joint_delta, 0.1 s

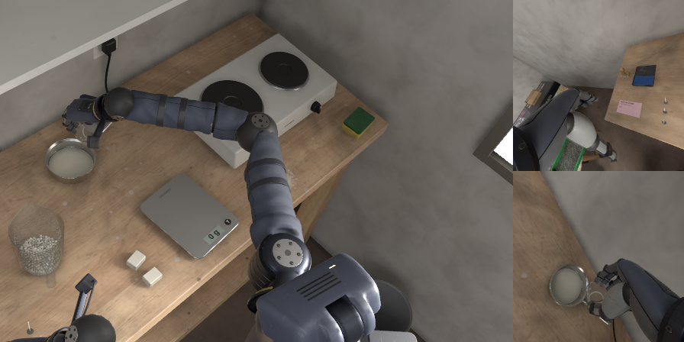R joints 95 87 -97 82 68 -56 19, 504 -660 153, -7 -19 -98, 93 -36 0, 38, tips 15 20 124, 21 73 126, 4 73 125, -12 66 122, -27 69 110. L joints 111 18 -85 103 75 -93 83, 509 -10 318, 0 0 -100, -100 0 0, 96, tips 15 12 123, 21 -106 124, 4 -106 125, -13 -107 122, -28 -104 102. Torso joints 731. Camera 355 361 1468, -17 -58 -80, -98 2 20

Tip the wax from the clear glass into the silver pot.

R500536512511580513499485t500514497i500492499m500493498r500500500l500500500
